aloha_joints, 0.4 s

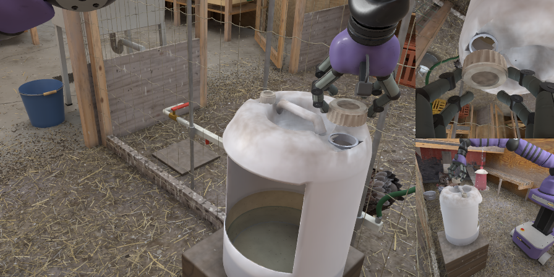R joints 54 66 52 47 -22 66 -150, 696 -327 801, 41 27 -87, -56 83 0, 56, tips 18 -36 147, 18 36 147, -18 25 145, -18 -24 145. Torso joints 355. Camera 124 -612 1057, 59 65 -49, 74 -67 0
[0.945, 1.152, 0.916, 0.812, -0.375, 1.151, -2.616, 0.44, 0.018, -0.036, 0.147, 0.018, 0.036, 0.147, -0.018, 0.025, 0.145, -0.018, -0.024, 0.145, 0.355]

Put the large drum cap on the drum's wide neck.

[0.967, 1.175, 0.913, 0.860, -0.376, 1.096, -2.631, 0.33, 0.018, -0.031, 0.146, 0.018, 0.030, 0.146, -0.018, 0.031, 0.146, -0.018, -0.031, 0.146, 0.355]
